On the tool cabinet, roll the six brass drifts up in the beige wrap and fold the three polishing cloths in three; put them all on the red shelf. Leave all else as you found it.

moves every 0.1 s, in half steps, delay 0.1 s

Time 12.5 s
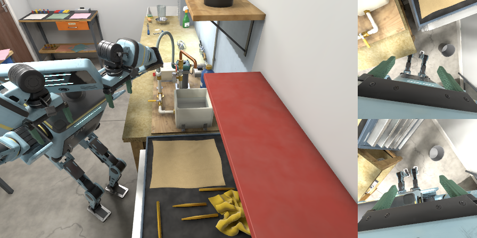C542 R392631380501600500453500412110e349614328 L438634433500600500453500411110e467616494

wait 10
R507502498500498500460 L504500499500508500460
R513502497500496500460 L508500500500516500460e501500504
R522504495500496500460 L513502499500522500460e500498506
R526504495500496500460 L515502500500528500460e500498506
R526504495500494500460 L516502500500532500466e502502507
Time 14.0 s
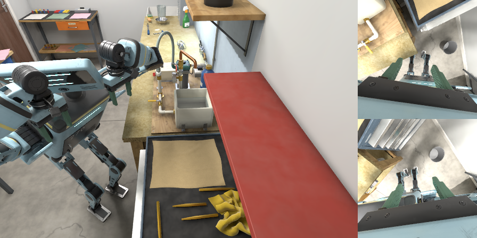C542 R396631379501600500455500411061e351615328 L440634433500600500440500420060e467616495

R529506493500492500500 L517502498500532500500e502502507
R529506493500494500500 L517502498500532500500e501500504
R529504493500494500500 L517502498500532500500e501500504
R529504493500494500500 L516502500500532500500e501500504
R529504493500494500500 L516502500500534500500e501500504
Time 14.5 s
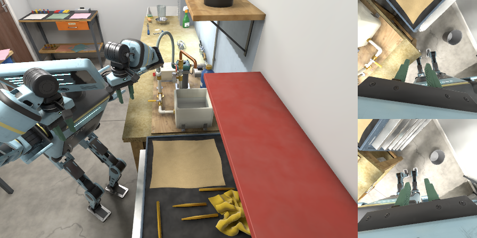C542 R404633377500600500461500408036e357616329 L445635432500600500418500442041e467617496

R529506493500494500500 L516500500500534500500e501502504
R529506493500492500500 L517500498500532500500e501502504
R528504495500492500500 L517502498500532500500e501500504
R528504495500494500500 L516502500500532500500e501500504
R529506493500494500500 L516502500500532500500e501500504
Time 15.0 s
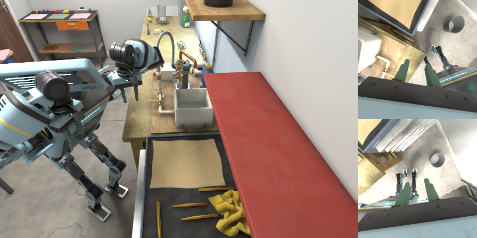C542 R412634376500600500467500406036e362617330 L449635432499600500404500471041e468617497

R529506493500494500500 L517502498500534500500e501500504
R529504493498494499500 L517502498500534500500e501502502
R529504493500494500500 L516502500500532500500e501502502
R529506493500494500500 L516502500500532500500e501502504
R529506493500494500500 L517502498498532499500e501500504
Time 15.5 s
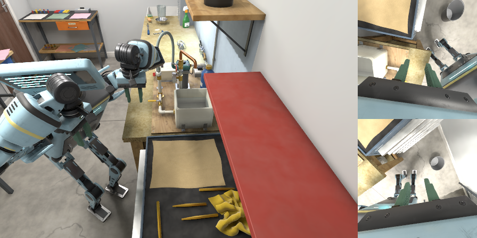C542 R420635374500600500473500404036e367618331 L454636432499600500400499502041e468617498

R524504494500494500500 L515502500498528499500e501500502
R519504497500494500500 L513500499500524500500e501500502
R516502496 L508500500501518498500
R511502497501498498500 L506502500501512498500
R506502500 L502502501500506500500
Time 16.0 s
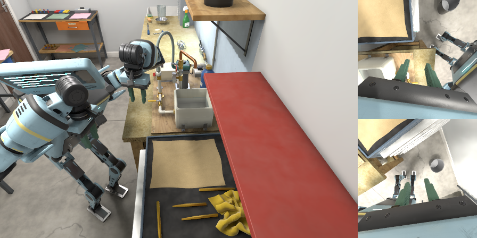C542 R425636372500600500477500403036e370619332 L457636432500600500402500522041e468618499

R502500501
L500498500
hold
hold
Re496494501 L500502500
R500502500
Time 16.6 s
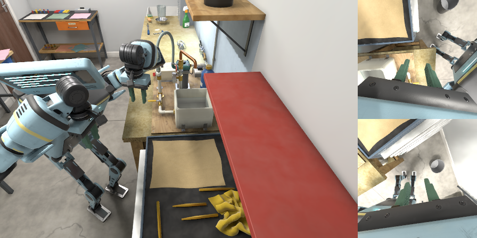C542 R425636372500600500477500403036e370618332 L457636432500600500403500523041e468618499

Re496490499 Le501490504
Re497488497 Le500486506
Re495486495 L500502500e502486507
Re496486493 Le505486505
Re496482493 Le504482507
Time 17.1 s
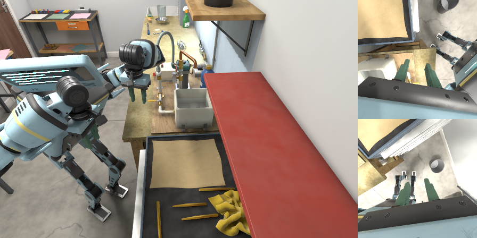C542 R425636373500600500477500403036e369615331 L457636432500600500403500523041e469615500

R500502500e493480494 Le504480507
R500504500e493478494 Le504482507
Re493478494 L500502500e504480507
Re493476494 Le504478509
Re493474494 Le502476509
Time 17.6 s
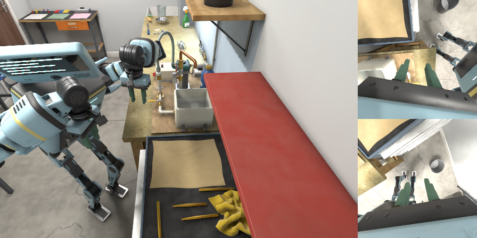C542 R425636372500600500477500403036e367609329 L457636432500600500403500523041e470609503

Re493472496 Le502474509
Re492470498 Le499472510
Re492470498 Le497472510
Re492470500 Le496470509
R499500502e489468501 L500500500e494470509
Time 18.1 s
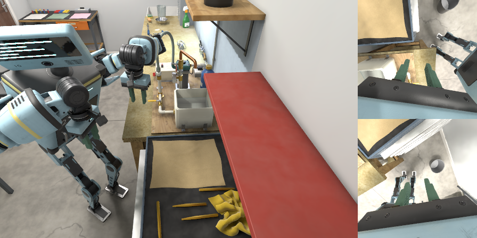C542 R425636372500600500477500403036e364601328 L457636432500600500403500523041e470601505

R498500501e491470504 L500500500e494474507
Re491474504 Le495476505
Re493478504 L498498499e492480506
R500498500e495482505 Le492482506
Re497488503 L500496500
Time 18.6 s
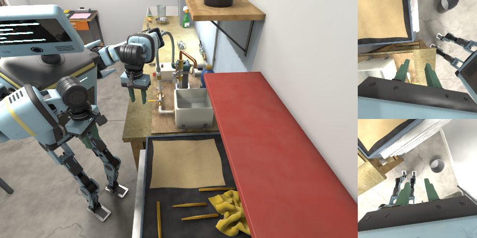C542 R425637372500600500477500403036e362595329 L457636432500600500403500523041e468595507

hold
R498504499 Le499498502
R500492500
hold
hold
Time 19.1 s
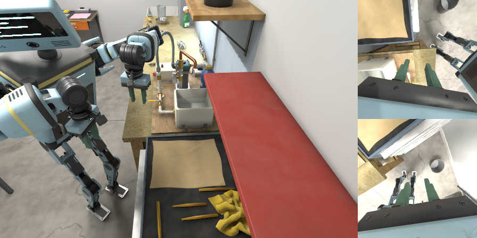C542 R425636372500600500477500403036e362594330 L457636432500600500403500523041e467594507

hold
hold
B503497503
B509490512
B516483521
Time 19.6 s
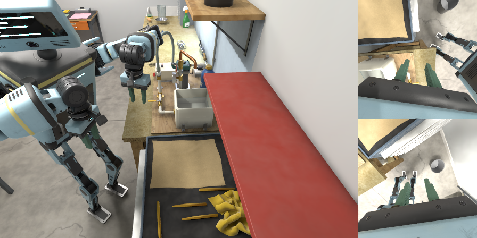C542 R426636372500600500477500403036e364594328 L457636432500600500402500522041e467594507

B520480525
B518482522
B511488514
hold
hold
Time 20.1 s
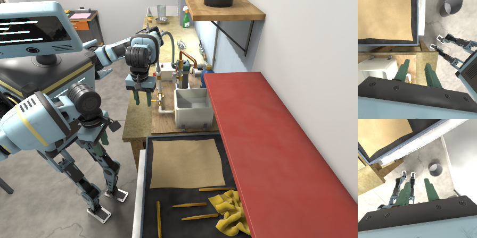C542 R436637365500600501484501401036e376594318 L463636427500600500401500515041e467594504

B500500501
B502499503
B503497503
B503496504
B504496505
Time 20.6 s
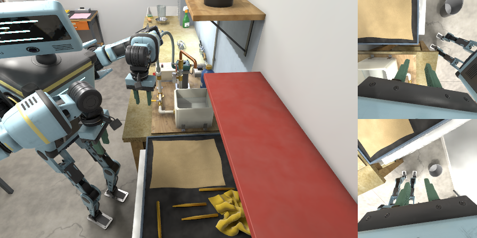C542 R437636366500600500485500401036e377594318 L464636428500600500401500514041e467594504

B504496506
B505495506
B505494507
B506494507
B506493508
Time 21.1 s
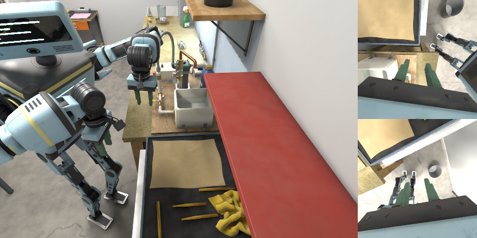C542 R440636364500600500488500401036e382594315 L465636427500600500401500512041e467594503

B506493508
B506493509
B507493509
B507492509
L500500500 B507492509
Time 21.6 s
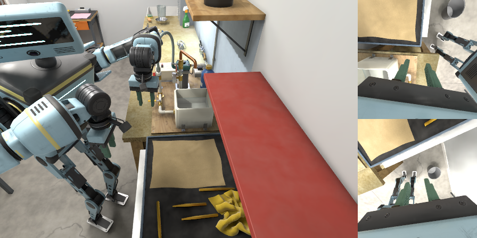C542 R444636362500600500491500400036e388594310 L467636426500600500400500509041e467594501

B508492509
B508492510
B507492510
B507493509
B507493509
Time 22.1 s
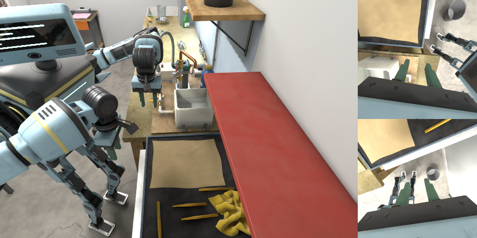C542 R449636360500600500494500400036e394594307 L470636424500600500400500505041e467594500

B507493509
B507493509
B506493508
B506493508
B505494507
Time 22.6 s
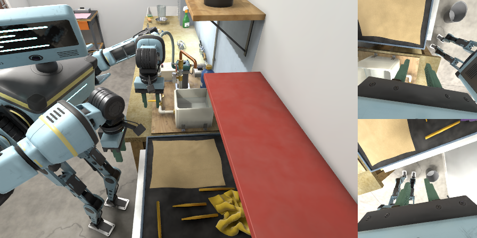C542 R454636358500600500498500400036e401594303 L473636423500600500400500502041e467594499

B505495506
B505495506
B504496506
B503496505
B503497504
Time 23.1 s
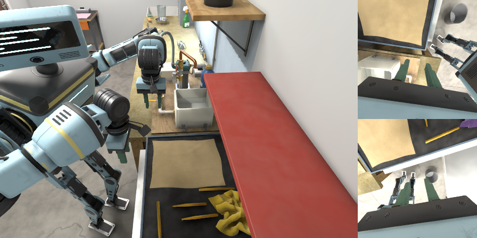C542 R457636357500600500500500400036e406594301 L475636422500600500400500499041e467594498

B503497503
R500500500
B501499501
hold
hold
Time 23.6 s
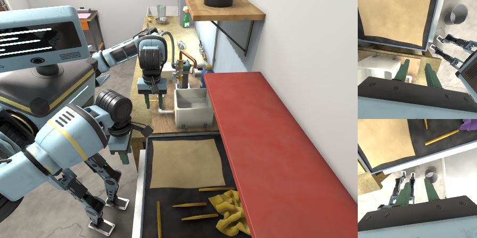C542 R459636357500600500501500400036e407594300 L475636422500600500400500499041e467594497

hold
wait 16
B500500502
B500499510
B500497522
B500496535
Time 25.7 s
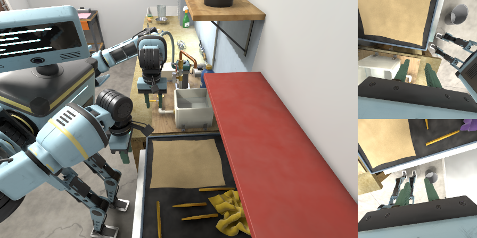C542 R460636358500600500503500400036e411594301 L475636424500600500400500497041e464594500

B501495546
B501494555
B501493563
B501492570
B501491574
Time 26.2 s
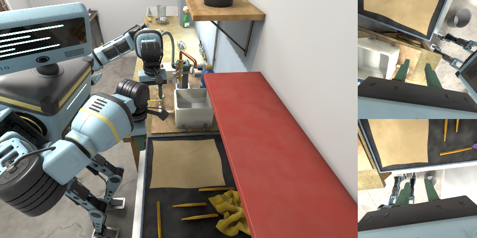C542 R471636375500600500523500403036e436594310 L473636443500600500403500477041e445594516

B501491576
B501491576
B502492574
B502492570
B501493564
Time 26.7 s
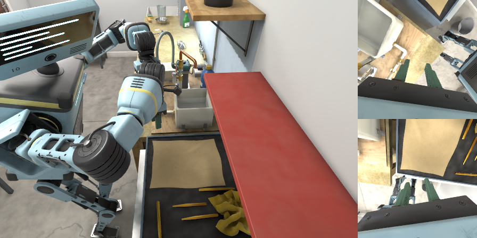C542 R480636402500600500549500413036e465594330 L463636468500600500413500450041e416594530

B500494556
B500495547
B501496536
B501497524
B500498511
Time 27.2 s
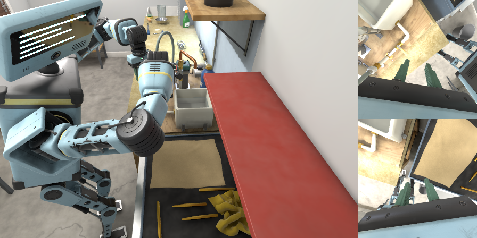C542 R482636421500600500564500423036e479594345 L453636482500600500424500435041e398594535

hold
hold
hold
hold
hold
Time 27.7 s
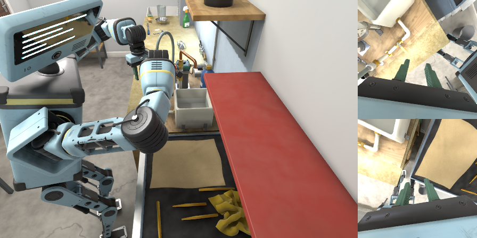C542 R482636422500600500565500424036e479594345 L453636482500600500424500435041e398594535

hold
hold
R499504487500508500500
R500508475500516500500
R501510465500522500500
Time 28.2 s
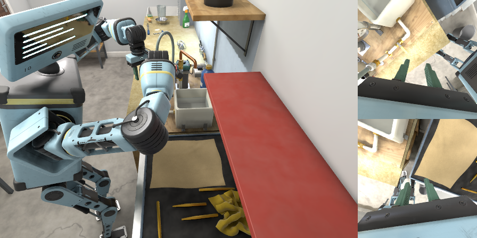C542 R482637419500600500560500420036e479594342 L453636482500600500424500435041e398594535

R501512459500526500500
R500514454500530500500
R498514452500532500500
R499514450500532500500
R499514450498532499500
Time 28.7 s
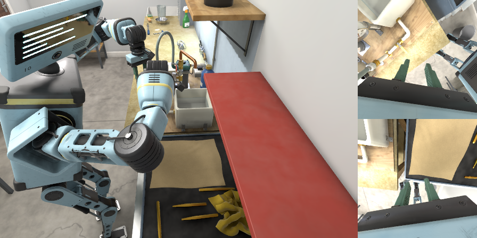C542 R482641407500600501536501407036e476598330 L453636482500600500424500435041e398594535

R499514450498532499500e481506454
R501516451500532500500
R501514451500532500500
R499516450499532502500
R501514451499532502500
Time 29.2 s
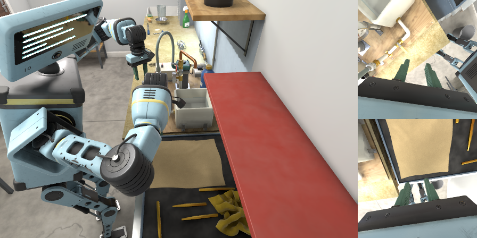C542 R482645393500600501506501400036e471601317 L453636482500600500424500435041e398594535

R501514451498532499500
R499514450498532499500
R499516450500532500500
R501516451500532500500
R501514451500532500500
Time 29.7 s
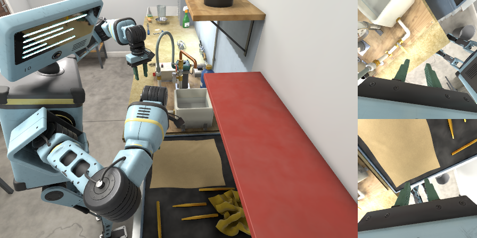C542 R482649379500600501476501403036e463608305 L453636482500600500424500435041e398594535

R499514450498532499500
R499514450498532499500
R501514451500532500500
R501514451500532500500
R499516450498532499500
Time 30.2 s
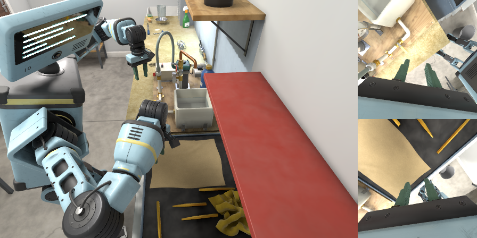C542 R482653366500600501447501415036e454615295 L453636482500600500424500435041e398594535

R498514452498532499500
R500514452500532500500
R501514451500532500500
R499516448500532500500
R499514450500532500500
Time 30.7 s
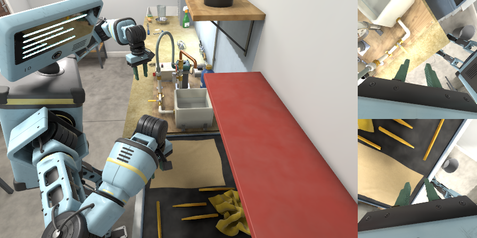C542 R482657352500600501424500435036e443621287 L453636482500600500424500435041e398594535

R501514451498532499500
R501514451498532499500e462526486
R501514451500532500500e462528486
R501514451500532500500e464526488
R498514452498532499500
